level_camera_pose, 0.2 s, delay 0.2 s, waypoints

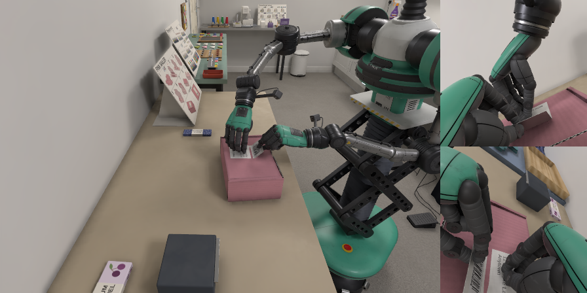R 73 467 704, -3 99 -14, -26 -14 -95, 0, tips 15 43 123, 22 51 126, 4 49 125, -13 51 122, -28 53 110. L 135 458 701, -71 69 13, 70 71 10, 0, tips 15 -43 124, 16 -53 125, 6 -45 62, -10 -43 56, -22 -41 51. Base. Camera 560, 0 55 84, 100 0 0
R518617426497599486474486405000t500500500i500500500m500500500r500500500l500500500 L534615425429569513570571510000t500500500i500500500m500500500r500500500l500500500 B500500500

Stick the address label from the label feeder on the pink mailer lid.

R518619426497599487475486404000t504529484i497481490m501492495r500502500l500501500 L534614425428568513570571510000t501497499i501503499 B500500501
